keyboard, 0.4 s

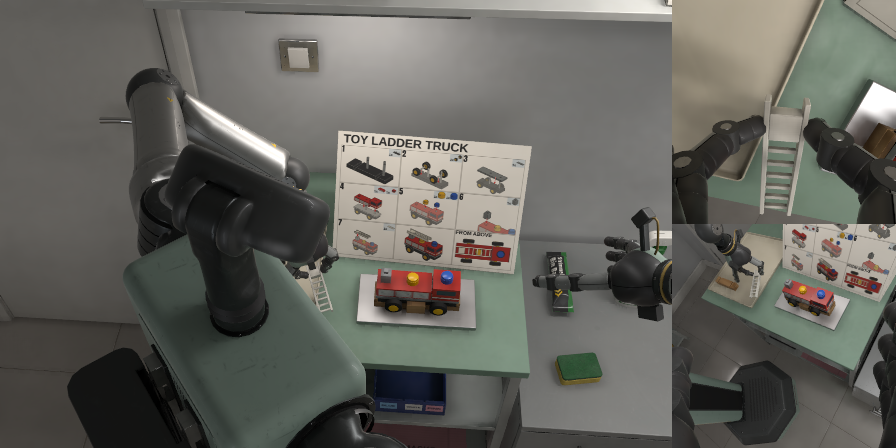R 336 931 680, -51 61 60, 85 24 47, 126, tips 0 -75 145, 23 74 147, 0 74 147, -23 74 147. L -89 1349 992, 10 98 14, 96 -13 26, 24, tips 0 22 145, 23 -85 142, 0 -20 146, -23 -87 141. Base. Camera 1443, -2 77 64, 100 3 0

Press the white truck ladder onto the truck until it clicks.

L> d83 r50 s11 k3 q35 l10 x15 index 0 1 0 ring 0 1 0
